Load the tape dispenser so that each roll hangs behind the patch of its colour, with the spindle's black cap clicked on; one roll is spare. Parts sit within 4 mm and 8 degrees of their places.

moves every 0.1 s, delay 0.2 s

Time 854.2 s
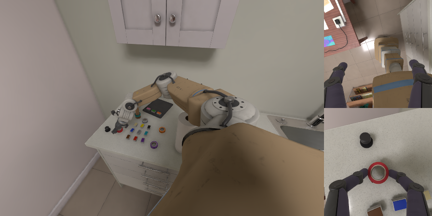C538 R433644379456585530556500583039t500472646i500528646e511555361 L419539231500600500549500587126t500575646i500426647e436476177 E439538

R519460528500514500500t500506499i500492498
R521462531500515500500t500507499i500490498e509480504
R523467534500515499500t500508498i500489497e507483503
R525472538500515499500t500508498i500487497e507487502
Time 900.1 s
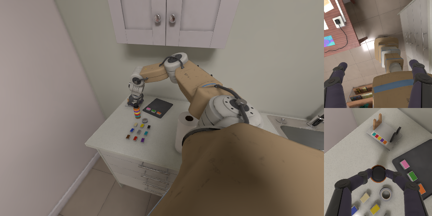C538 R456622416476585547589500546020t500483645i500519646e519539364 L419539231500600500549500587126t500575646i500426647e436476177 E439538

R501495498
R501496498
R501498498
R501500499
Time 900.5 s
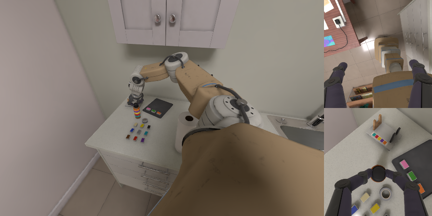C538 R456621416476585547589500546020t500483645i500519646e520538364 L419539231500600500549500587126t500575646i500426647e435477177 E439538

R501502499
R500503498
R500504498
R500504498
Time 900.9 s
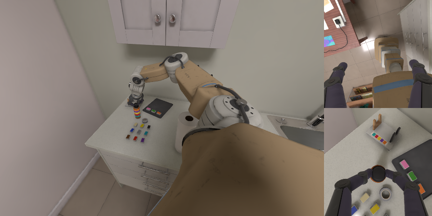C538 R456621417476585547589500546020t500483645i500519646e520539364 L419539231500600500549500587126t500575646i500426647e435477177 E439538

R501504498
R501504498
R501508498
R501512498
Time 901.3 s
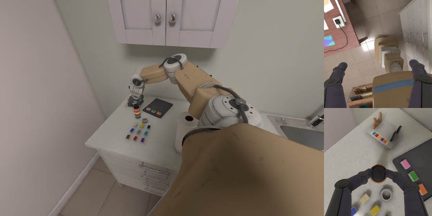C538 R456623417476585547589500546020t500483645i500519646e519540364 L419539231500600500549500587126t500575646i500426647e435477177 E439538

R502514498
R502514499
R502514499
hold
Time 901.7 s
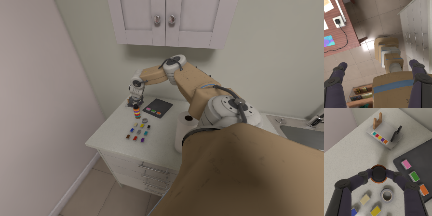C538 R455624418475584548589501545020t500483645i500520645e518541365 L418539231500600500549500587126t500575646i500426647e435477179 E439538

R503514499
R503512499
R503507499
R503501499
R503497499
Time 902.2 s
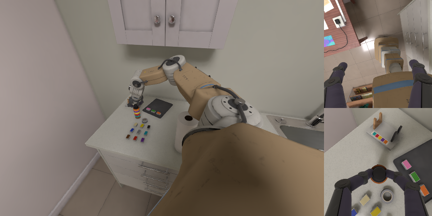C538 R455624418475584548589500545020t500484644i500520645e517541365 L418540231500600500549500587126t500575646i500426647e435477179 E439538

R502495499
R502494498
R502493497
R501492497
